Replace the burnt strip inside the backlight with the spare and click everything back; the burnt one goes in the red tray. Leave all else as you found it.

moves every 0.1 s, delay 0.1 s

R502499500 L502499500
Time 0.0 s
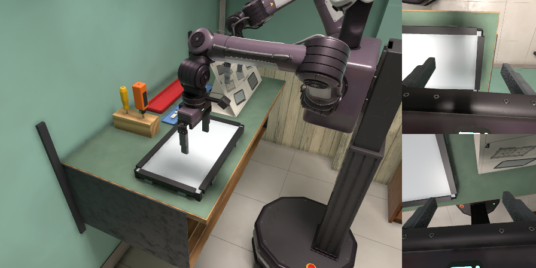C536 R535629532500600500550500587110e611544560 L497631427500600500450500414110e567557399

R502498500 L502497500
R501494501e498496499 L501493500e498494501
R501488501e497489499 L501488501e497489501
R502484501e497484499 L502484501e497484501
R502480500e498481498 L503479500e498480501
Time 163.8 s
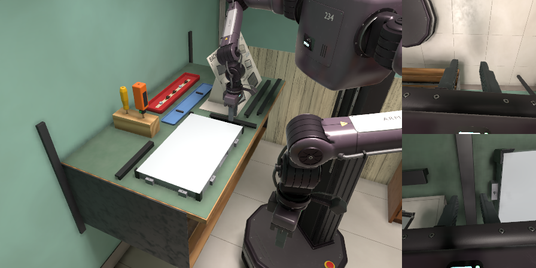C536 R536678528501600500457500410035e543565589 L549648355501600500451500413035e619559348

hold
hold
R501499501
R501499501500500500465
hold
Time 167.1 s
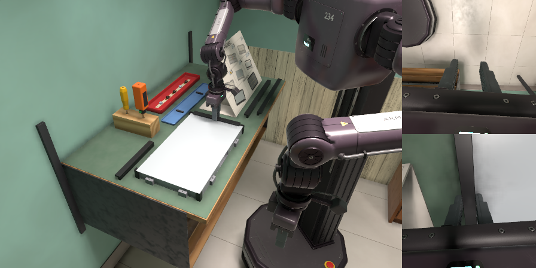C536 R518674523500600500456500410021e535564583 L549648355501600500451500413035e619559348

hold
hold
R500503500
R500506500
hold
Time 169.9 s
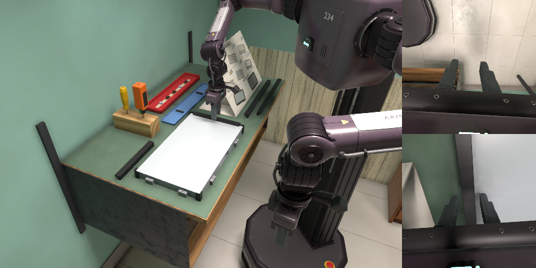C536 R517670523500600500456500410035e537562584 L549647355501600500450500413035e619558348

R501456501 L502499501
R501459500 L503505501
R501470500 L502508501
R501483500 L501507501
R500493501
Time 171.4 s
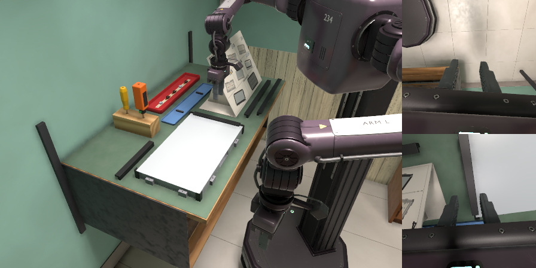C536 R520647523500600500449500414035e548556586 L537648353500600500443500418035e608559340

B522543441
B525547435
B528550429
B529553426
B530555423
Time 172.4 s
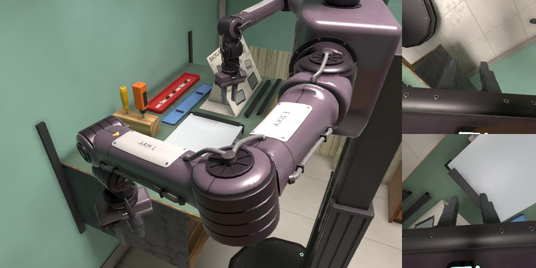C536 R530647511500600500411500454035e587556553 L456648357501600500409501460035e513559310

B524544438
B521540444
B518535452
B514528461
B511521471
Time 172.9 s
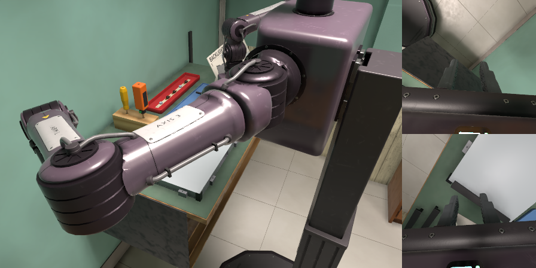C536 R532647506500600500403500474035e598556533 L427648372501600500402501480035e470559314

B507514481
B503507491
hold
hold
hold
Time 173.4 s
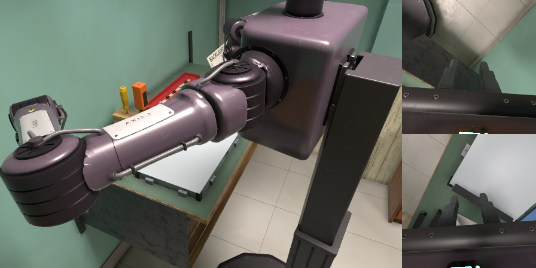C536 R533647505500600500402500479035e600556527 L421648376500600500401500485035e458559316

hold
hold
hold
hold
hold
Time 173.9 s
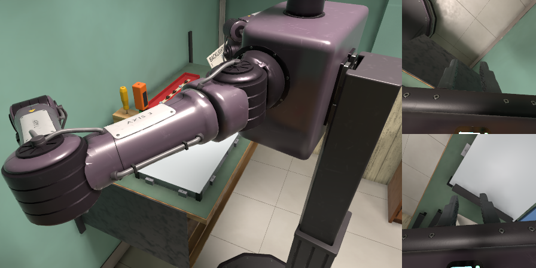C536 R532647505500600500402500479035e599556527 L421648376500600500401500485035e458559316

hold
R506500508500502500500
R511502518500504500500
R516503528500507500500
R521503536500509500500
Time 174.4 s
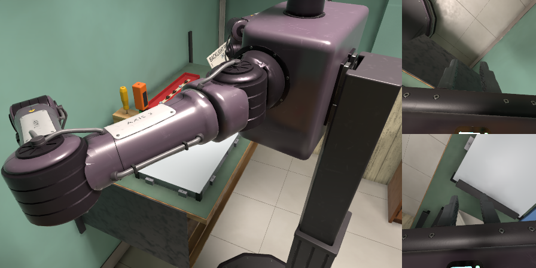C536 R535647509500600500402500482035e603556526 L421648376500600500401500485035e458559316

R524504540500510500500
R524504541500511500500
R524504542500511500500
R524504542501510500500
R523504541501510500500
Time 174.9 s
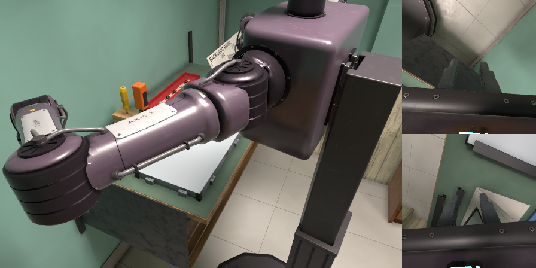C536 R548650533500600499400500503035e616557521 L421648376500600500401500485035e458559316

R523503541500511500500
R524503541500511500500
R524504541501510500500
R524504541501510500500
R524504541501511500500
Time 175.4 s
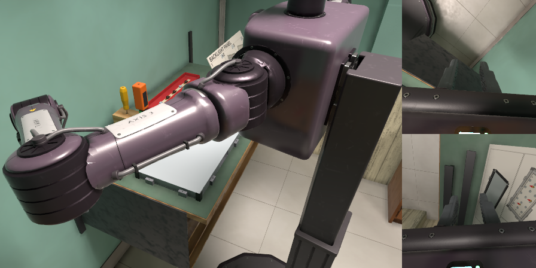C536 R561652557500600499403500523035e619558519 L421648376500600500401500485035e458559316

R523505540500511500500
R522507539500510500500
R519510534501509500500e483501509
R515512527501507500500e481500508
R510513518501504500500
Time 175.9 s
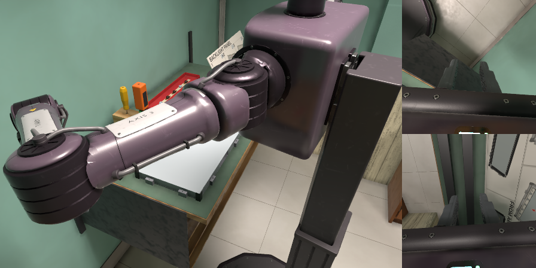C536 R573657578500600499409500541035e613558522 L421648376500600500401500485035e458559316

R506513508501502500500
R503508502
hold
hold
hold
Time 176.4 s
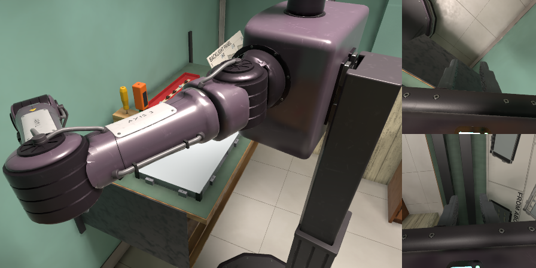C536 R575662582500600500410500544035e608559524 L421648376500600499401500485035e458559316

hold
hold
R500499498
hold
R500498498
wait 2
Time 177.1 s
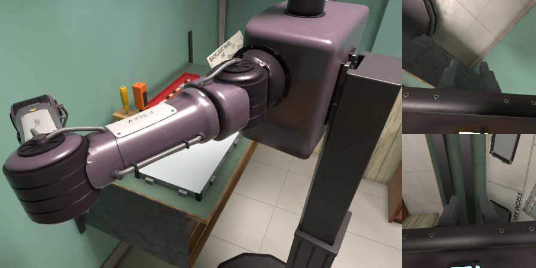C536 R575662582500600500410500544035e609559524 L421648376500600499401500485035e458559316

hold
R500509499
R500520499
R501530498
R500534498
R501528499
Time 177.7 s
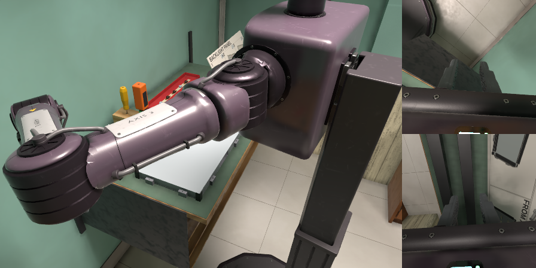C536 R574670582500600500410500544035e605562525 L421648376500600500401500485035e458559316

R501519499
R501509498
hold
hold
hold
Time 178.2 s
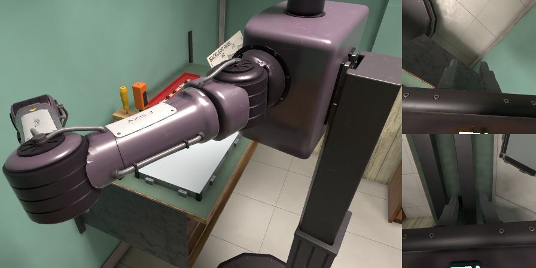C536 R574680582500600500410500544035e601566526 L421648376500600500401500485035e458559316

R500499499500500500465
hold
hold
R501499499
hold
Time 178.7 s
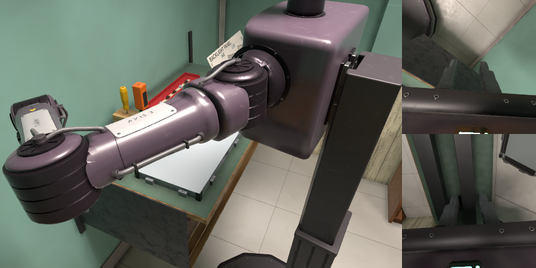C536 R574680582500600500410500544026e601566526 L421648376500600499401500485035e458559316

hold
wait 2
R500488499
R500477499
R500471496500501500500
R498471492
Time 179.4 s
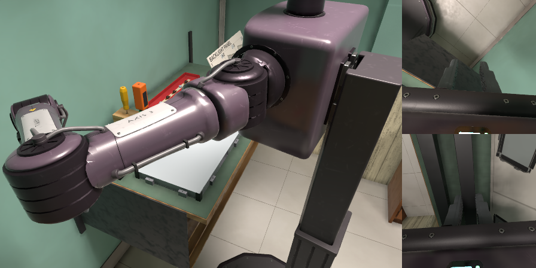C536 R574675582500600500410500544021e603564525 L421648376500600499401500485035e458559316

R494476484
R490482475
R485487465
R481492457
R480496452
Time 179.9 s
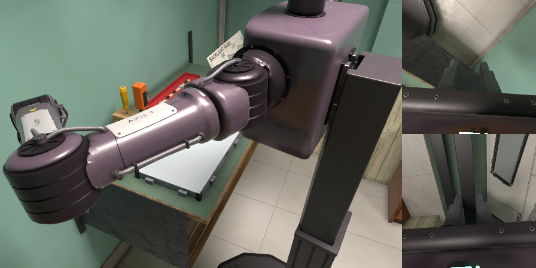C536 R571664573500600500410500544021e614559522 L421648376500600499401500485035e458559316

R480498450
R479499450
R479499451
R480499451
R480499451
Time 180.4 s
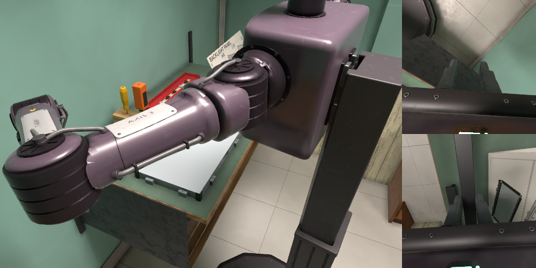C536 R558662544500600500410500544021e619559519 L421648376500600500401500485035e458559316

R479500451500499500500
R480500451e482501510
R480499451e476499511
R479499452e471502511
R480500452
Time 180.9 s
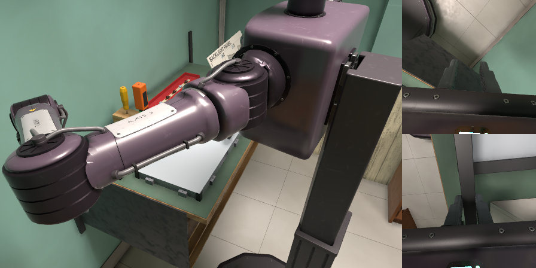C536 R547662520500600501410500544021e612559523 L421648376500600500401500485035e458559316

R480499451
R480499451
R480499451
R480500451499500500500
R479500452e441508499
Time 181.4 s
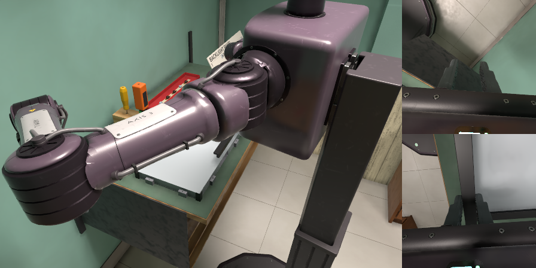C536 R535662490500600500410500544021e590563528 L421648376500600500401500485035e458559316

R480502452
R481504454
R486509463
R490512474
R496515487
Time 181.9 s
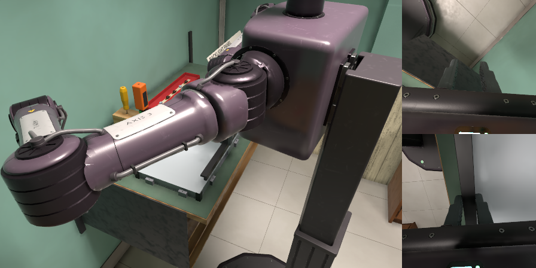C536 R523665465501600500410500544021e560571524 L421648376500600500401500485035e458559316

R500517497
R502511501
hold
R501499500
hold
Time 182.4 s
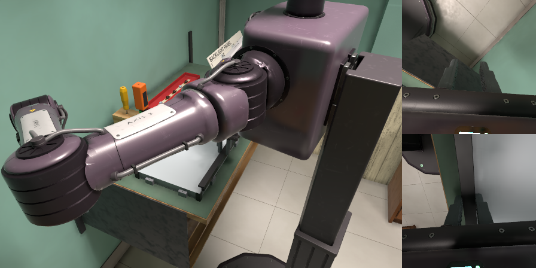C536 R522671462500600500410500544021e557575521 L421648376500600500401500485035e458559316

hold
hold
R502500501
hold
R502500501
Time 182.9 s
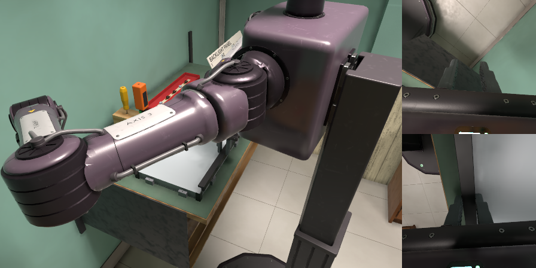C536 R522671462500600500410500544021e557575521 L421648376500600500401500485035e458559316

hold
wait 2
R502500499
hold
hold
R501500500
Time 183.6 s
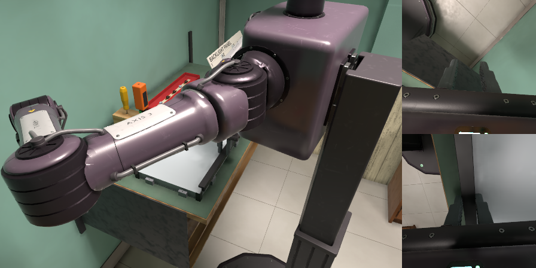C536 R522672462500600500410500544021e557575521 L421648376500600500401500485035e458559316

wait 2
R502502500501499500500
R502505500
R501505500
R501505500
hold
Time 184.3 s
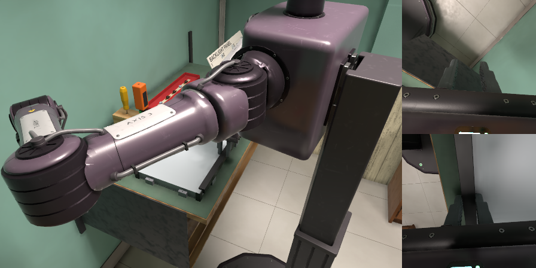C536 R522674462500600501410500543021e556576521 L421648376500600500401500485035e458559316

hold
hold
R501503500
R501506500
hold
R501505500
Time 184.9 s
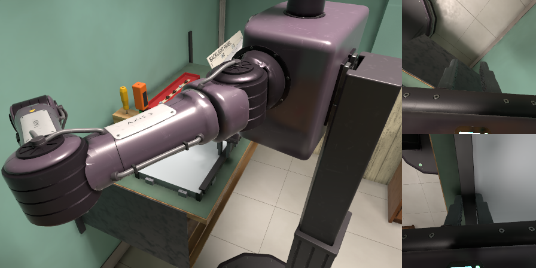C536 R523674462500600501410500543021e556577521 L421648376500600500401500485035e458559316

hold
hold
R501502500
R501500500
R501499500
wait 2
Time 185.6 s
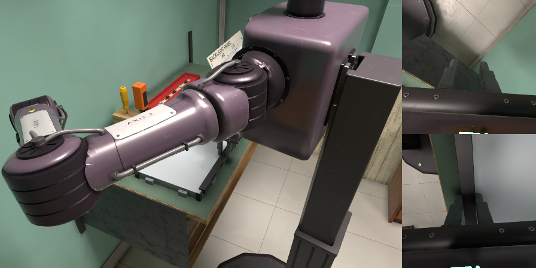C536 R523674462500600501410499543021e556577521 L421648376500600500401500485035e458559316

R501500500
R501500500499500500514
hold
hold
hold
hold
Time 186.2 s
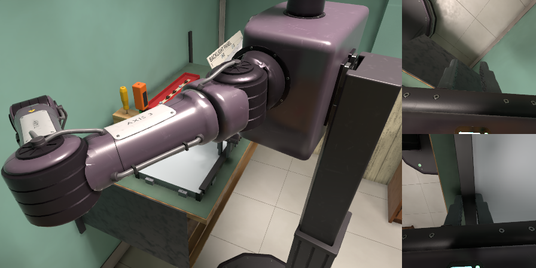C536 R523674462499600500410499543021e557577521 L421648376500600500401500485035e458559316

R501500500
hold
hold
R502489500 L503499505500501500500
R503478501 L504500511500502501500
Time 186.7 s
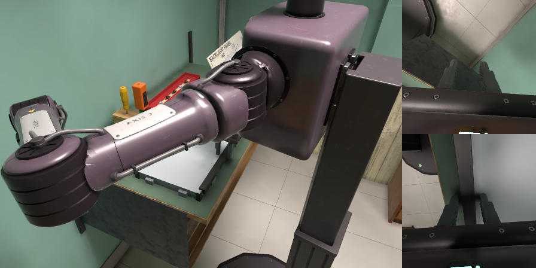C536 R522675462500600500410500543035e557577521 L421648376500600500401500485035e458559316

R504474506e503482505 L505500517500503501500
R507474512e507473508 L506500522500504500500
R512478519e517472510 L507500527500506500500
R516483526e530479510 L508500530500506500500
R520489534e545484511 L508500532500506500500
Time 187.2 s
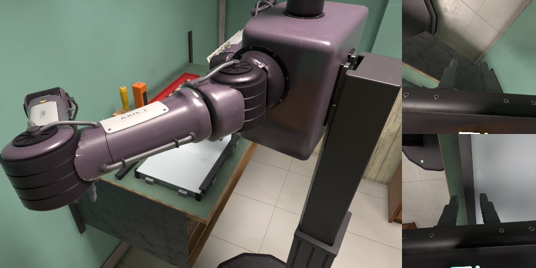C536 R526661468499600500410499543035e562566525 L423649388500600500400500494035e454560323

R524493541 L508500532500506500500e486495528
R526496544 L508501532500506500500e488494528
R527499545 L508500531501506501500e488495529
R527500545 L508500531501506500500e489494530
R526500546 L507500531500506500500e491497532
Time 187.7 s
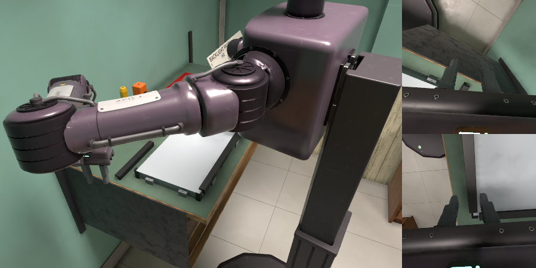C536 R539658492499600500410500543035e593559528 L427649406500600500400500505035e447558337

R526500545 L507502530500507500500e493500531
R526499546501500499500 L507501531500507500500e494501532
R526499546 L507500531500506500500e495494534
R526500545 L508501530500506500500e497493534
R525499545 L507501530501506501500e499498531
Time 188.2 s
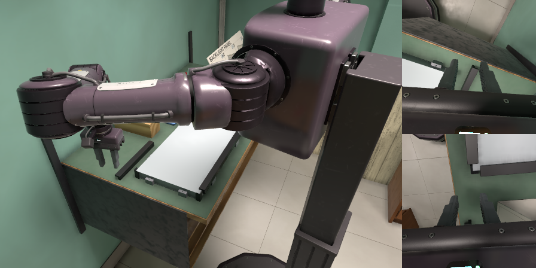C536 R553658518500600500410500543035e619558519 L431650423500600499402501517035e443556354

R526499545 L507501530501506501500e499501530
R526499544 L507500530500506500500e501497534
R526499544 L507501530500506500500e503494535
R525499545 L506501530500506500500e505495535
R525499545 L506501530500506500500
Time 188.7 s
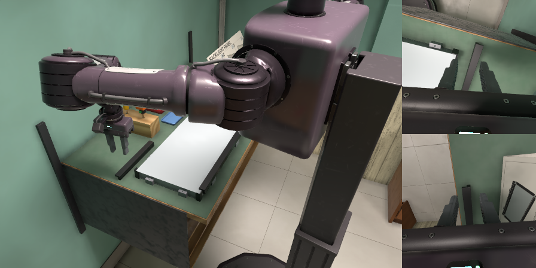C536 R566658541500600500410500543035e628558514 L434651439500600499404500528035e443554372

R525499544 L507502530501506500500
R525499544 L507503529501506500500
R525499544 L506503528500506500500
R525499544 L506505525500506500500
R525501542 L505507520501505501500
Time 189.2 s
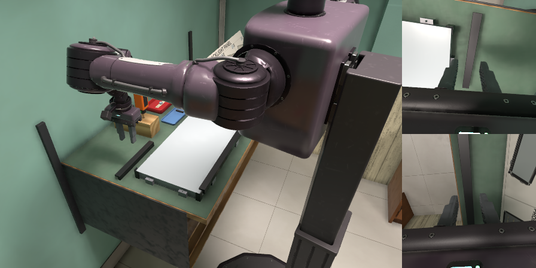C536 R581659569500600500410500543035e624558516 L438653458500600499408500540035e448555389

R522503539 L504507514501503501500
R517505527 L502507508
R510506515 L501508503500501500500
R504504506 L501505499
hold
